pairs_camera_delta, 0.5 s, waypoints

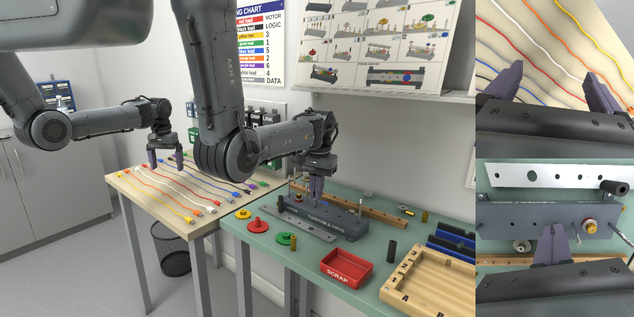R 226 103 859, 5 94 35, -80 -17 58, 5. L -253 28 1067, 5 94 35, -97 -4 25, 94. Base. Camera 1261, -5 -94 -35

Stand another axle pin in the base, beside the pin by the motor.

R: position x=+1 y=+9 z=+3 grip=-5 | L: position x=+0 y=+0 z=+0 | base forward=+0 left=+0 turn_left=+0.0
